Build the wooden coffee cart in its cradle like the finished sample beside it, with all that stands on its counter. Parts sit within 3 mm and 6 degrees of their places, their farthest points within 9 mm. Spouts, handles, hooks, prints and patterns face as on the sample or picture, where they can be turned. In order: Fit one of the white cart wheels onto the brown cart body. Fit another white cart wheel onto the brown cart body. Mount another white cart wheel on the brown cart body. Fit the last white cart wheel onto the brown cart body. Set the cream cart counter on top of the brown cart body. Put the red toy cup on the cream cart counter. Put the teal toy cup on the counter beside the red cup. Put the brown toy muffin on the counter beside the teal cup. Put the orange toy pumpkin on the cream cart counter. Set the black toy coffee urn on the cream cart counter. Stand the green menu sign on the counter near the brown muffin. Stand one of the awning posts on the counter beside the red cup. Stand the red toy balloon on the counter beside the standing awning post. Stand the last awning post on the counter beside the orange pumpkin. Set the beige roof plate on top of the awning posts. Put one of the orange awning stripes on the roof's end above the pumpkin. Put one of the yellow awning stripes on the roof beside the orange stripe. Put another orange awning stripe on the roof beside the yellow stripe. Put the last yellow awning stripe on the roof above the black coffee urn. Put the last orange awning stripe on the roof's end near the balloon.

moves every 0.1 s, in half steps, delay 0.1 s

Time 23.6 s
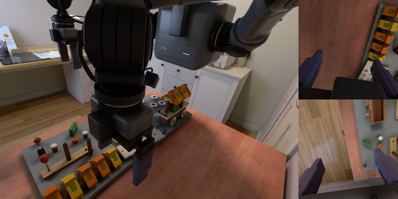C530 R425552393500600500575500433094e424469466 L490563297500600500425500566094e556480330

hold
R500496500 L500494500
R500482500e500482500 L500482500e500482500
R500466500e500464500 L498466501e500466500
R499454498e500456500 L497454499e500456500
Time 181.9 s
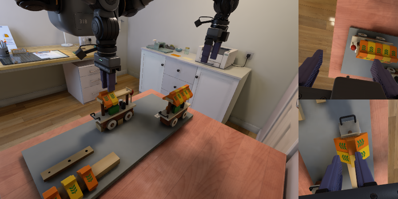C530 R463569380500600499425500566026e407470344 L569541419500600500434500425094e536459485

R495522408e465512489
R494538411500502500500e474520489
R494546415e481524490
R496548414e489524492
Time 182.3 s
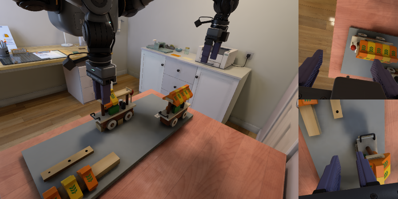C530 R463573361499600500425500566031e399473341 L569542419500600500434500425094e536459485

R496548414500500500500
R496546414e493538490
R494546415e493544490
R494548415
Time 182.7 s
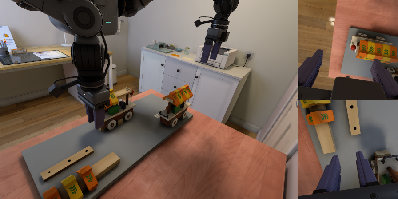C530 R462583342499600500425499567031e397480340 L569541419500600500434500425094e536458485

R495548417
R496544423
R497534438
R498522458e506528499
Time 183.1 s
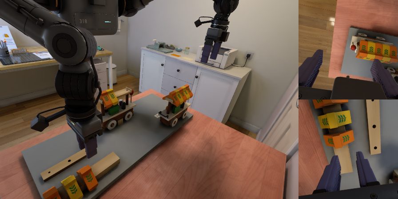C530 R461593323499600500425499567031e399487339 L569542419500600500434500425094e536458485

R501510479499500498500
R499504494
hold
hold
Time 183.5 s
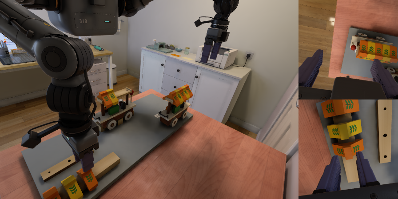C530 R461596318500600500425500567031e400491339 L569542419500600500434500425094e536458485

R501518502
R501536502500502500500
R499540503
R500534500
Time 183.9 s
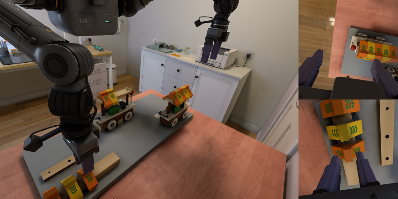C530 R461600318500600500426500567031e401493339 L569542419500600500434500425094e536458485

R499520498
R500508500
hold
R500500500500500500468
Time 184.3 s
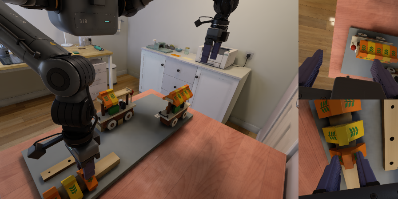C530 R461605318500600500426500567031e402496339 L569542419500600500434500425094e536458485

hold
hold
hold
hold
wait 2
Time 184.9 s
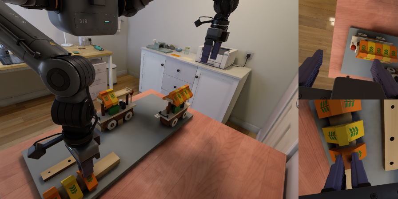C530 R461605318500600500426500567015e402496339 L569542419500600500434500425094e536458485

hold
R500496500
R500480500
R502460504
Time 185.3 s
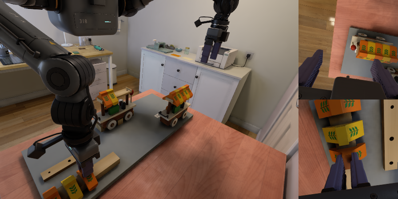C530 R461605318500600500426500567014e402496339 L569542419500600500434500425094e536458485

R503440519
R504428538
R508428559e482456500
R509434574
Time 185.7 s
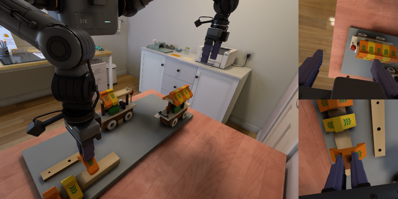C530 R462591324500600500426500567014e398490338 L569542419500600500434500425094e536458485

R511436582
R511436582
R510436580
R511436582e510454511
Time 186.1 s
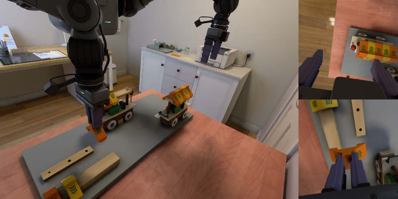C530 R464577342500600500426500567014e395482339 L569542419500600500434500425094e536459485

R511438582e516446514
R511438582501498502500e520446517
R512442584e522442520
R511450587e527450522
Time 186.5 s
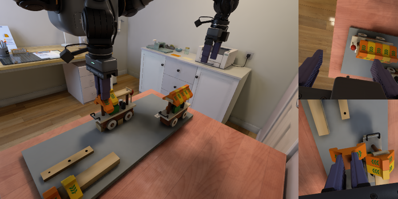C530 R466563360500600500426500567014e398471342 L569542419500600500434500425094e536458485

R512470593e534470518
R513490599e544486515
R513502599e554494517
R513512590e557500518
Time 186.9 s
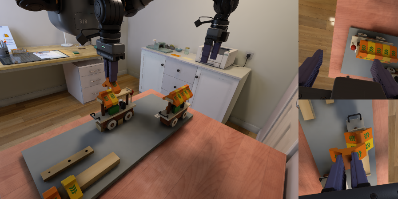C530 R468557380500600500426500567014e406464346 L569542419500600500434500425094e536459485

R508534559e547514512
R503552528
R500554509
R501544502
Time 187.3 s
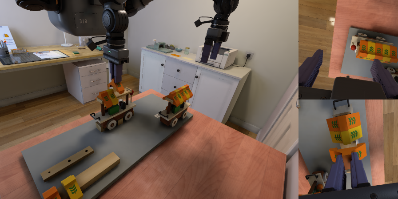C530 R469566392499600500426499567014e416466349 L569542419500600500434500425094e536459485

R500524500
hold
R499500498
hold
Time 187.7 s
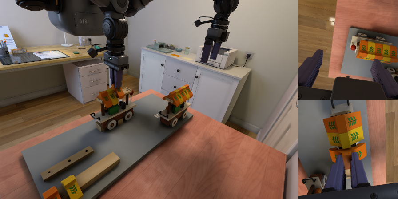C530 R469570392500600500425500567014e418470348 L569542419500600500434500425094e536458485

R500500500
hold
R499500498
R496504497500498500500
R496508497
R497514499
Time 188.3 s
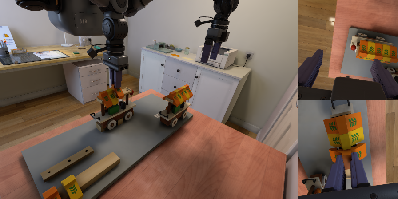C530 R469570391500600500425500566014e418471348 L569542419500600500434500425094e536458485

R497518499
R498520501
R498522501
R496526500
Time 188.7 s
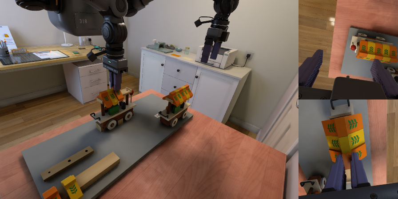C530 R469573391500600500425500566014e418473348 L569541419500600500434500425094e536458485

R496522500
hold
R495522503
hold
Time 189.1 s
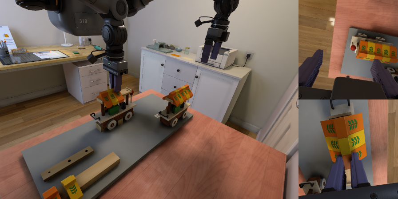C530 R469575391500600500425500566014e419474348 L569542419500600500434500425094e536459485

hold
hold
R497512499
R499504498498500501512
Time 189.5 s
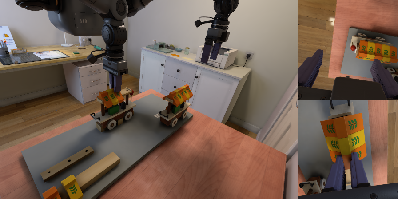C530 R469575391500600500425500566014e419474348 L569542419500600500434500425094e536459485

R500502500
hold
hold
R499498498
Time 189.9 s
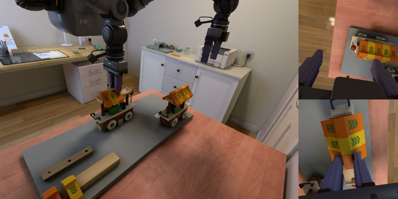C530 R469575391500600500425500566026e419474348 L569542419500600500434500425094e536459485

R498484496e494484501
R498470492500500500505e484474499
R495468473
R490474451
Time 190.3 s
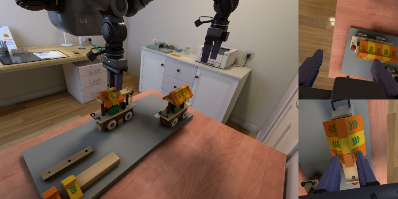C530 R468571390500600500425500566031e416470348 L569542419500600500434500425094e536459485

R485486424
R482500408
R480514405
R481526406500502500500e451516483
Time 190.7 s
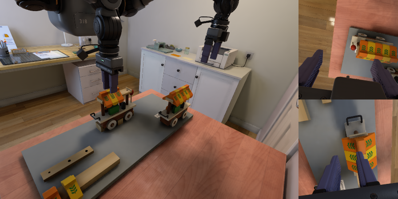C530 R466569375500600500425500566031e406470344 L569541419500600500434500425094e536459485

R482534408e462516488
R482540408e467522488
R481542411e472522490
R482542413e478522491
